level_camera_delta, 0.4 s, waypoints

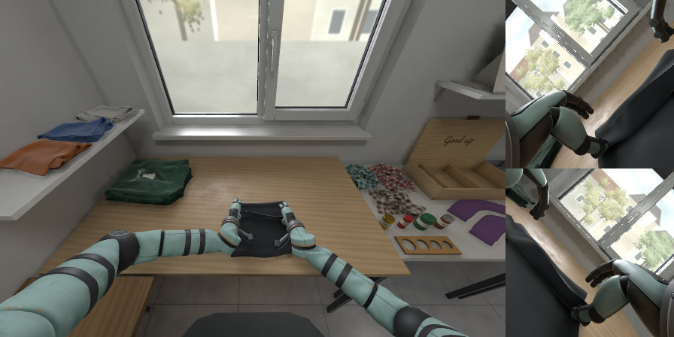R 128 634 427, -8 82 57, -11 -57 81, 48, tips 13 9 105, 18 69 106, 4 69 105. L -64 631 443, 2 82 57, -3 57 -82, 48, tips 12 -9 104, 18 -69 105, 3 -69 105. Base. Head 0 40. Camera 1532, 0 66 75, 100 0 0

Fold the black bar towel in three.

R504493468500500500502t500499500i500502499m500501500 L498493467500500500502t500502500i500498500m500499500 B500500500
